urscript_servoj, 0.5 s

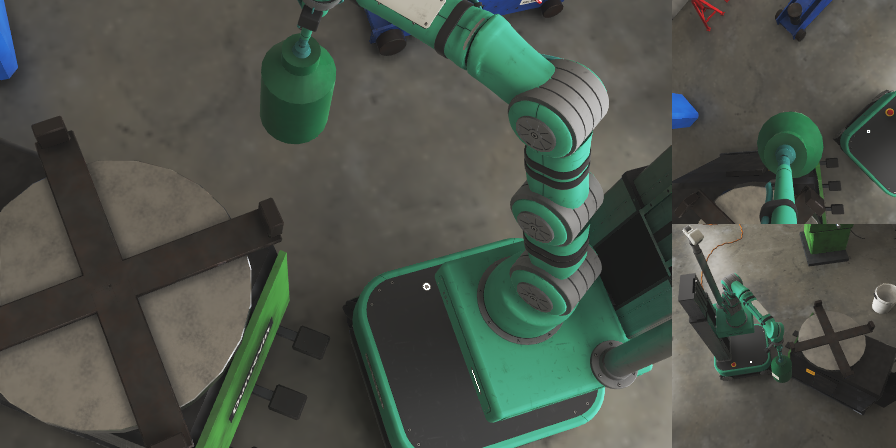R joints 58 23 -11 91 -27 81 -135, 357 -504 952, 4 -16 -99, -82 56 -12, 0. Torso joints 378. Camera 659 246 2210, -19 -31 -93, -95 30 10
servoj([1.0095, 0.3991, -0.1937, 1.5842, -0.4633, 1.4182, -2.3577])
rq_move(255)
set_torso([0.378])

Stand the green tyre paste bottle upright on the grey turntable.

servoj([0.8516, 0.4201, -0.2370, 1.4254, -0.5339, 1.6344, -2.5240])
